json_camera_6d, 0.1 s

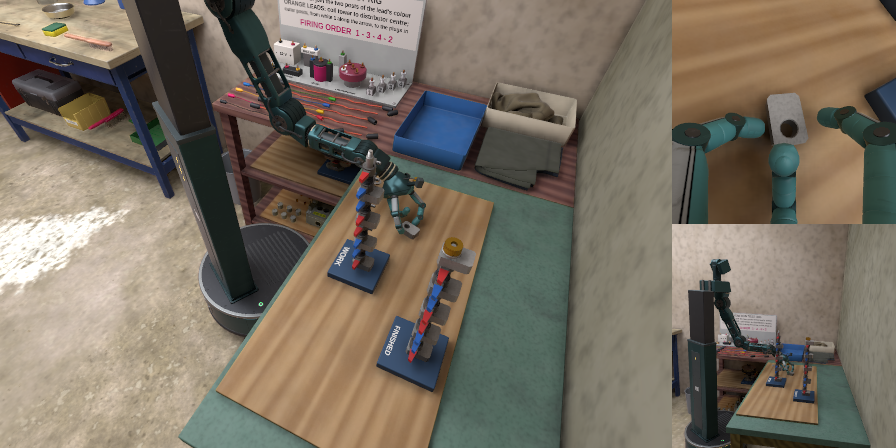R 205 5 1121, 23 97 13, -97 24 -7, 49, tips 0 -30 145, 40 23 152, 19 -11 99. Base. Camera 842, 2 -68 -73
{"arm": {"position": [0.205, 0.005, 1.121], "rotation": [0.096, 0.107, -0.990, -0.969, 0.239, -0.068], "gripper": 0.049, "thumb": [0.000, -0.030, 0.145], "index": [0.040, 0.023, 0.152], "middle": [0.019, -0.011, 0.099]}, "base": [0.000, 0.000, 0.000]}

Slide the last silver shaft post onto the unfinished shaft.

{"arm": {"position": [0.203, 0.009, 1.123], "rotation": [0.096, 0.107, -0.990, -0.969, 0.239, -0.069], "gripper": 0.049, "thumb": [0.000, -0.031, 0.145], "index": [0.041, 0.024, 0.152], "middle": [0.019, -0.010, 0.099]}, "base": [0.000, 0.000, 0.000]}
